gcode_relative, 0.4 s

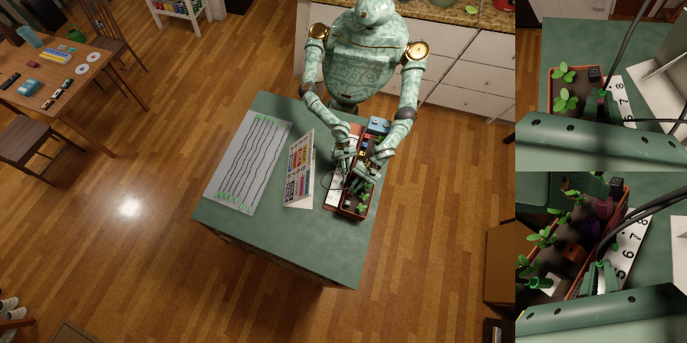R 661 120 960, 57 43 -70, 60 -80 0, 12. L 768 173 1010, 67 -25 -70, -35 -94 0, 12. Base. Camera 1272 3 2093, -36 -24 -90, -39 92 -9

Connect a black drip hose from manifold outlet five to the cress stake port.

T1 G91 G1 X0.0 Y0.0 Z0.0 A0.0 B0.0 C0.0 S0.0
T2 G91 G1 X-0.2 Y1.0 Z-10.0 A0.0 B0.0 C0.0 S0.5
